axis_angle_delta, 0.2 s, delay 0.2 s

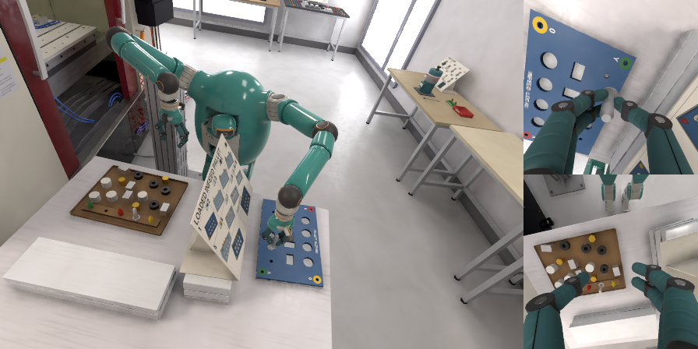R 385 -93 304, 0 -1 -100, 0 100 -1, 60, tips 0 -39 145, 12 38 147, -12 38 147. L 553 410 151, 1 -2 -100, 56 -83 2, 5, tips 0 11 144, 12 -11 146, -12 -10 146. Base. Camera 1139 420 969, -73 -13 -67, -31 94 15

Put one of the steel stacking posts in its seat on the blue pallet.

right position: 0.0 0.0 0.0; gripper: 6.0; thumb: 0.0 0.0 0.1; index: 0.0 0.0 0.0; middle: 0.0 0.0 0.0
left position: 0.4 0.9 -7.1; rotation: -0.24 -0.60 0.76 0.5; gripper: 0.0; thumb: 0.0 -0.9 -0.4; index: 0.0 0.8 -0.3; middle: 0.0 0.7 -0.3
